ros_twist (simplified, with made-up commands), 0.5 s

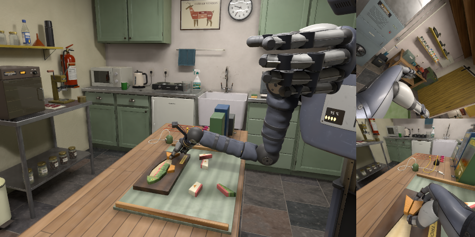R 242 -692 866, 41 -41 -82, -68 -73 2, 28, tips 15 17 125, 15 75 126, 6 45 63, -10 42 56, -22 42 51. L 572 78 1370, 77 -63 -1, -63 -77 12, 96, tips 15 12 123, 21 -106 124, 4 -106 125, -13 -107 122, -28 -104 102. Base. Camera 826 288 1358, -51 -82 -26, -85 53 1

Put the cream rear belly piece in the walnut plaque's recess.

right_twist: {linear: {x: -0.003, y: 0.001, z: 0.042}, angular: {x: 0.00, y: 0.00, z: 0.00}}
right_gripper: {position: 0.031}
right_thumb: {thumb_x: 0.000, thumb_y: -0.001, thumb_z: 0.000}
right_index: {index_x: 0.000, index_y: 0.003, index_z: 0.000}
right_middle: {middle_x: 0.000, middle_y: -0.003, middle_z: 0.020}
right_ring: {ring_x: 0.000, ring_y: -0.001, ring_z: 0.015}
right_little: {little_x: 0.000, little_y: -0.002, little_z: 0.010}
left_twist: {linear: {x: 0.000, y: 0.000, z: 0.000}, angular: {x: 0.00, y: 0.00, z: 0.00}}
left_gripper: {position: 0.096}
left_thumb: {thumb_x: 0.000, thumb_y: 0.000, thumb_z: 0.000}
left_index: {index_x: 0.000, index_y: 0.000, index_z: 0.000}
left_middle: {middle_x: 0.000, middle_y: 0.000, middle_z: 0.000}
left_ring: {ring_x: 0.000, ring_y: 0.000, ring_z: 0.000}
left_little: {little_x: 0.000, little_y: 0.000, little_z: 0.000}
cmd_vel: {linear: {x: 0.000, y: 0.000}, angular: {z: 0.000}}
